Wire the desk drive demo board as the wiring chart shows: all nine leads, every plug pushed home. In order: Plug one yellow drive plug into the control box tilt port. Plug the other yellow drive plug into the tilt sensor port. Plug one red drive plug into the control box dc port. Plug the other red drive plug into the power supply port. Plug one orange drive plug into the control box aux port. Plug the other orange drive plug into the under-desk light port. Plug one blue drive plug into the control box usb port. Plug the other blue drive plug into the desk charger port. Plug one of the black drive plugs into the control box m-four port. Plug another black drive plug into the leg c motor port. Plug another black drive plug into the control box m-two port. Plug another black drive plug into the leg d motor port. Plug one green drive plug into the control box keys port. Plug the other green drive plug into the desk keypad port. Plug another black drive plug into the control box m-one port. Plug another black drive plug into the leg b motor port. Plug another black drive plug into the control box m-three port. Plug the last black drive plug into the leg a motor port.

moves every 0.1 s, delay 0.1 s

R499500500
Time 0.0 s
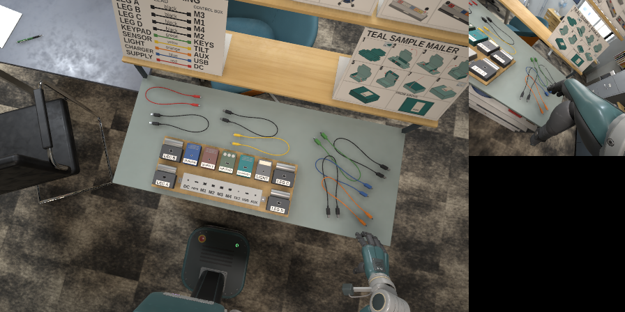C581 R595756209500600500518500598096t515488623i521606624m504606625r487607622l472604602e550750129

Rm500498500
Ri498500500m500481499r500489501l500498501
Ri496500500m500456485r500458494l502476507
Ri495500500m502445462r502437467l506446496
Rm502460457r503451448l507440468
Ri498500500m502484470l505463455
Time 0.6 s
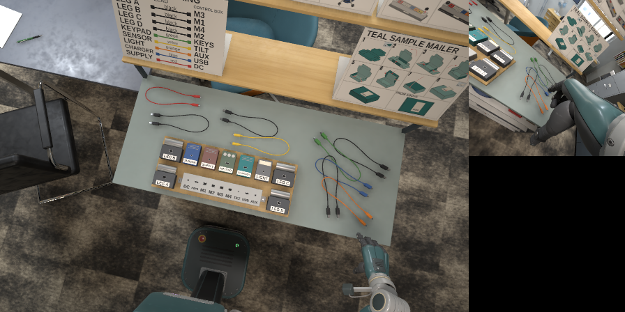C581 R595756209500600500518500598075t515488623i517605624m505552598r489549601l476561605e550750129

Rm501496488l501490466
Rm500499494l500500486
Ri500499500m500500495r500500495l500501494
R489502510t500506501i500494501
R474507524t500511501i500489501
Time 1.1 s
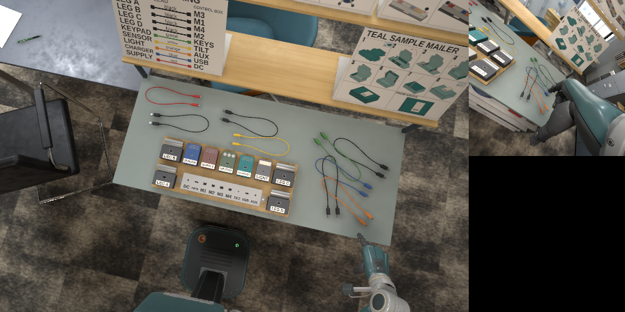C581 R595756209500600500518500598071t515488623i515605624m506543576r490540569l478538562e550750129

R462511537499500501500t500512501i500486498
R456513543499501502500t500511499i500486492
R454513546499502502500t500511493i500487484
R453514546499502503500t500513485i500489486
R453514545498501503500t500510484i501490491e501512534
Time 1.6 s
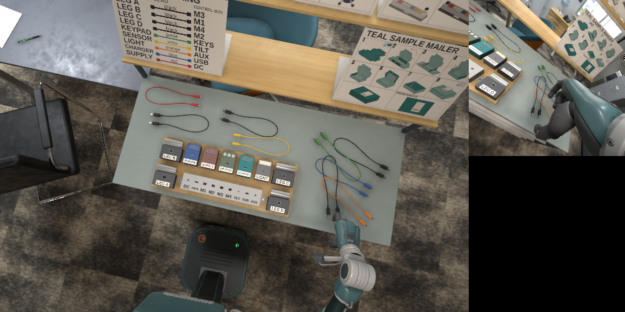C581 R577762227498600499519502598042t515506623i516582616m506544574r490540566l479539560e550754137

R454514545498501504500t501509489i502490497e498514539
R453513545498502504500t501511495i501494499e494514542
R453514545498502504500t501510498i500495500e490513543
R453514544498502504500t501507500e486513544
R453514544498502504500t500502499i501494498m500500499r500501499l500500499
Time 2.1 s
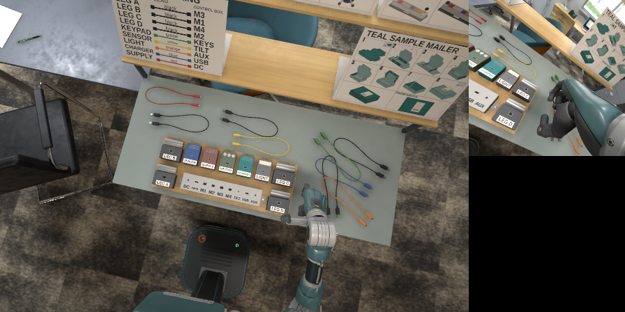C581 R553769250491599495522507597018t517523606i517569607m506544574r490540566l479539560e549761158

R453513544499502505500t500496500i500498500m500500501r500501500
R453513544499502505500t500501500i500499501m500500501
R453514543498503504500
R453514543498503504500t501504500l501500501
R453513544499502504500t501507498i502492497m500500498r500500499l501500499
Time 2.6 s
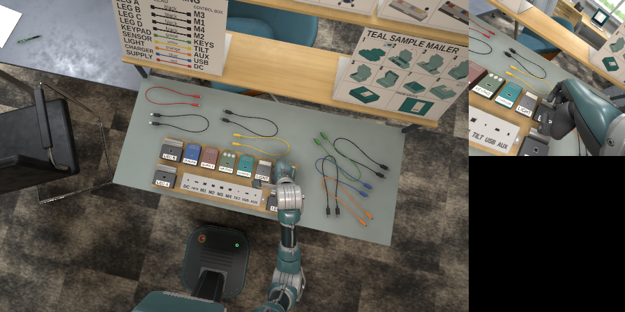C581 R529777274483598491525513596014t517526606i517566608m506543574r490541566l478539559e538765182

R453513544499502504500t501514495i503485493m500500497r500500497l501500497e481494539
R453513543499502504500t500499500i500501500m500500501r500499500l500500501e494487539
R455514543499502504500m500500502l500500502e501482540
R455514543499502504500i498509504l500500502e500478542
R454513542500502503500t500497501e498474544
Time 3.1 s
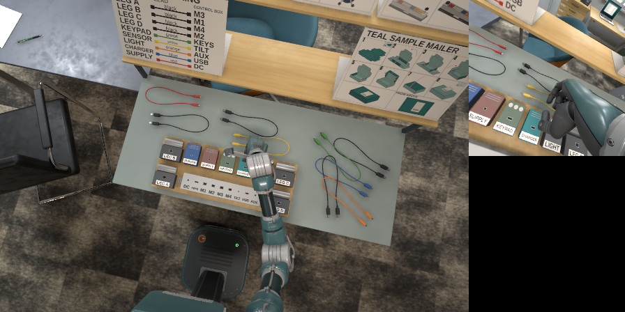C581 R503785300475596488528519594009t518529605i518564607m506543574r490540566l479539560e529761203

R459511538500502503500e496473540
R466510531e487479533
R478506520
R489503508
R498500500
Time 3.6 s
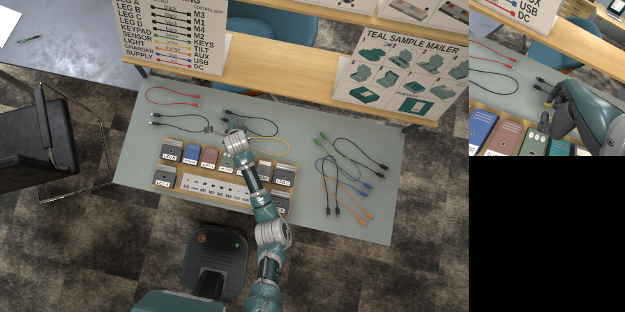C581 R486790316472595488529521593012t518528606i518565608m506544575r490540566l479539560e525750222

hold
hold
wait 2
R498500499
hold
hold
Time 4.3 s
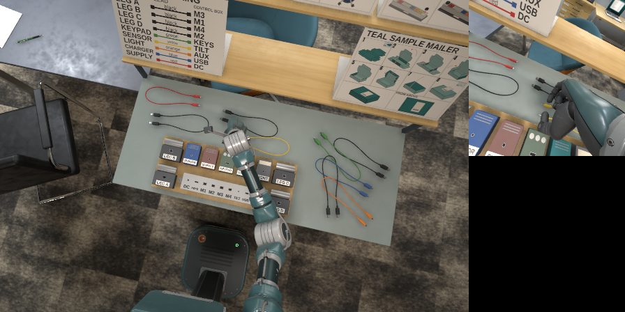C581 R486791316471595488529520593012t518528606i518565608m506544575r490540566l479539560e524750222

hold
R498499499 B504498498
B513492493
B523485487
B528481485
R503501501 B524484487
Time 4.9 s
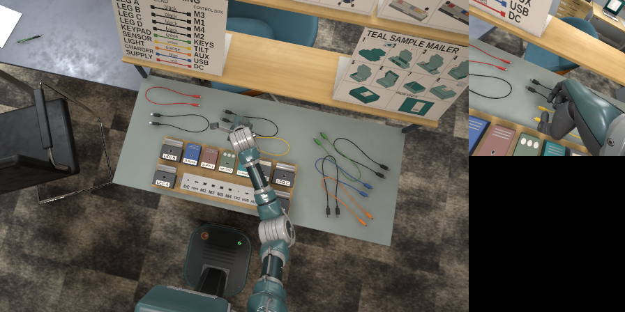C581 R494790321471595489531520593012t518528606i518565608m506544575r490540566l479539560e529750225

R500499498500500501500 B513491493
R496497495
hold
hold
hold
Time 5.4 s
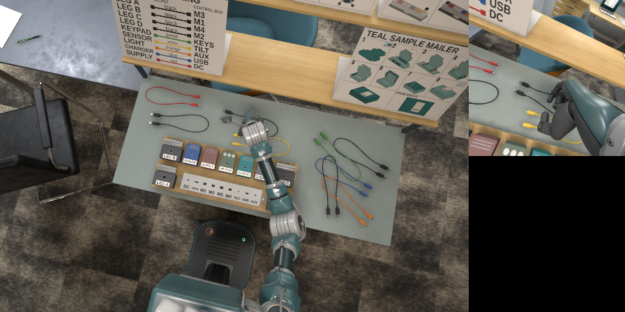C581 R501790324470595490533520592012t518528606i518565608m506544575r490540566l479539560e536750228

hold
hold
hold
hold
hold
